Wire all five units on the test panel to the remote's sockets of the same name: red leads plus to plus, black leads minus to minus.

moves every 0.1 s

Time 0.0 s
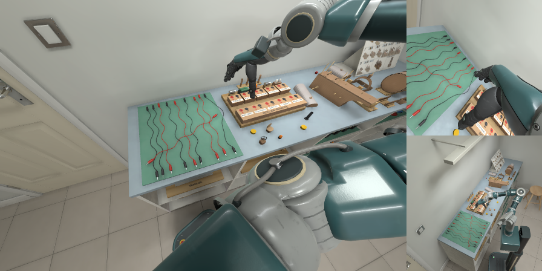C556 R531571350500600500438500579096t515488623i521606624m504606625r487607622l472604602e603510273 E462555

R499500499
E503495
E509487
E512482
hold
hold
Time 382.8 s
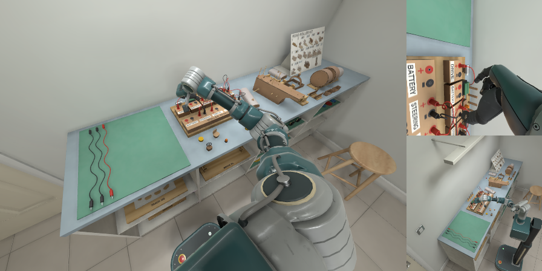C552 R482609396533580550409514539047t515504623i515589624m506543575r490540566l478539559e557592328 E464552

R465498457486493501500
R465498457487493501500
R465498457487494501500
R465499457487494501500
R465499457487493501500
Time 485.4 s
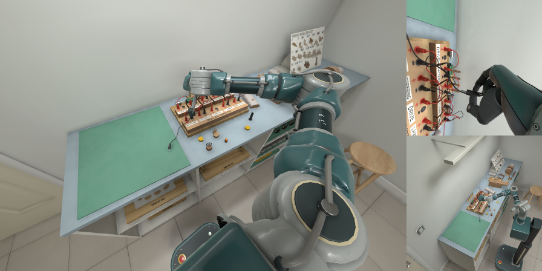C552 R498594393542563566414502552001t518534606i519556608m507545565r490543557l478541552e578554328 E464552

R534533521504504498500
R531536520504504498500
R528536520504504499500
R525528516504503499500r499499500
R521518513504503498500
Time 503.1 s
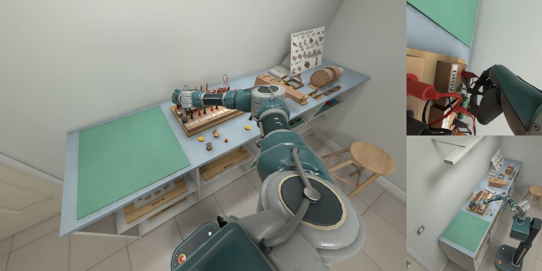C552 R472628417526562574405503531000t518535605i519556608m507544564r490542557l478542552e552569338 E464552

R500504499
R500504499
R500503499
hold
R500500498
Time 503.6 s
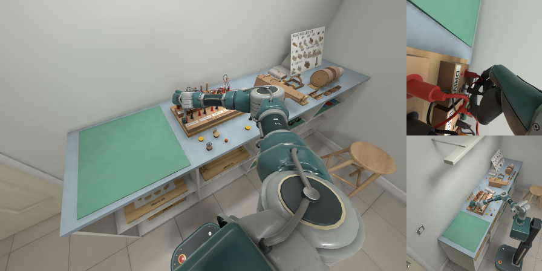C552 R472629417526563573405503531000t518535605i519556608m507544564r490542557l478542552e551570338 E464552

hold
hold
hold
hold
hold
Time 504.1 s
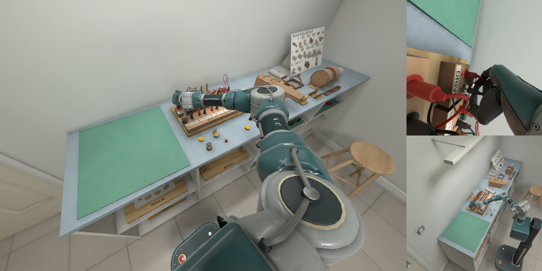C552 R472629417526563573405503531000t518535605i519556608m507544564r490542557l478542552e551570338 E464552

R500501499
R500503499
R499504498t500503499i501495498m500500501
R499504498t500504499i501494498
Rm500501500r500501499l500500499
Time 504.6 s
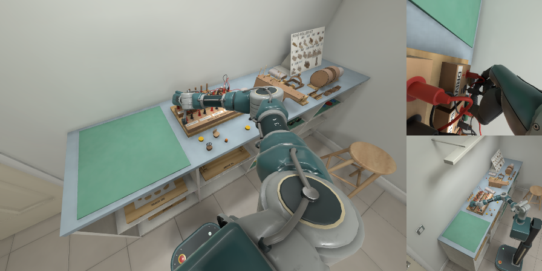C552 R472630417526563573405503531000t517536605i519555608m507544564r490542557l478542552e551571338 E464552

Rt501506498i501494497
Ri501493496m500501499
Rt501507497i502492496r500500499
hold
R500501498t501504499i501497498m500499503r500499502l500500501
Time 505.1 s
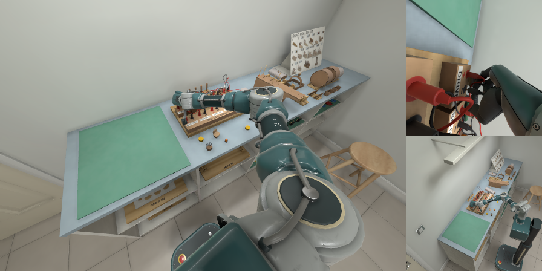C552 R472630418526563573405503531000t517536605i520554607m507545563r490543556l478542551e551571338 E464552

Rt500498501i499504499m500500505r500498506l501498505
Rt500494501i498509500m500499510r500498508l501498507
R500501498501500499500t500493501i498509500m500499507r500499506
R499499497504500499500i498507500m500500505r500500504l500499504
R498497495506500500500t500498500i499502500m499500505r500500502l500500502
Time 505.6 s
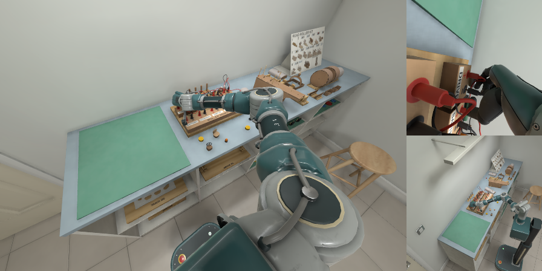C552 R472630417526561575405503531010t517530607i517565607m507544571r490541565l479539559e551571337 E464552

R498497494507500500500m499500505l500500501
R498496494507500500500m500500503
R498496495505500500500i500499500m500500501
Ri500498500
Rm500500499
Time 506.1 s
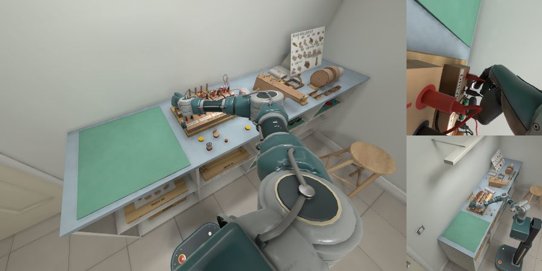C552 R471629415526555580405500531009t517529606i518564608m506544574r490540566l479539560e552574336 E464552

hold
R499499499
R499499500
R499499501
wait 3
Rt500505500i500495500
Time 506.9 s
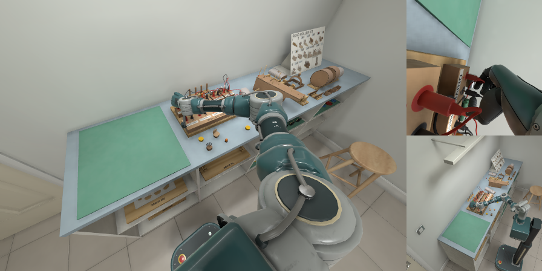C552 R471629416526555580405500531009t517529606i518564608m506544574r490540566l479539560e551574337 E464552

hold
Ri500495500
Rt500502500i501495500
R500499499t500497500i501495500
Rt500499500i500498499
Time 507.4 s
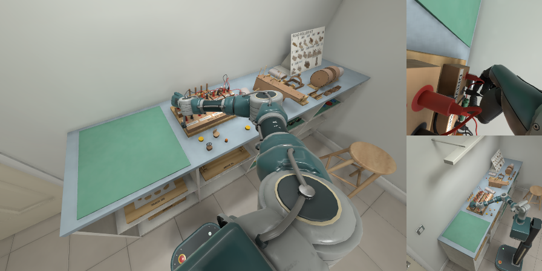C552 R471629416526555580405500531002t517533607i519557609m506544574r490540566l479539560e551574337 E464552

Rt501504498i501495497m500500499r500500499l500500499
Rt501508497i501493496m500500497r500500497l501500497
Rt501508496i502492496m500500497
Rt501508496m500500497r500500497l501501497
Rm500500497r500500497
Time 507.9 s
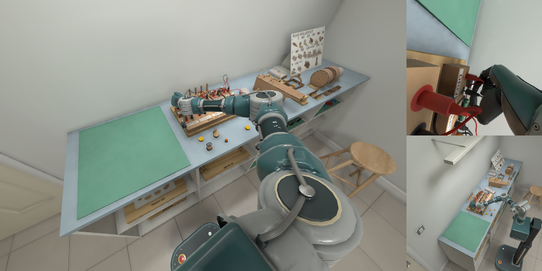C552 R471629416526555580405500531000t518534606i520556608m506544571r490540563l479539556e551574337 E464552

Ri500492496m500500497r500500497l500500498
Rt500508497m500500497r500500497l500500498
R500499497
R500499496m500500497r500501497l500501498
hold
